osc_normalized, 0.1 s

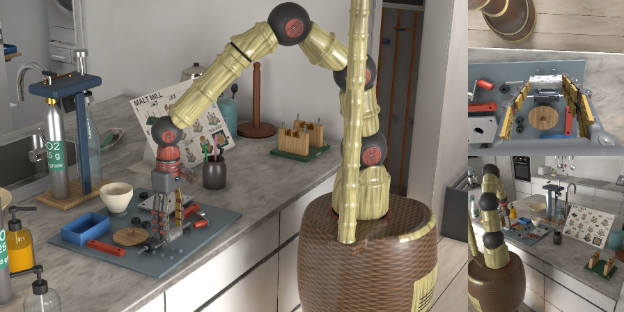R 397 409 93, 0 0 -100, -12 99 0, 69. Base. Camera -794 1714 990, 56 -75 -36, -80 -60 0

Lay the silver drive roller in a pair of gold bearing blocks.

[0.004, -0.007, 0.035, 0.000, 0.000, 0.000, 0.08, 0.000, 0.000, 0.000]
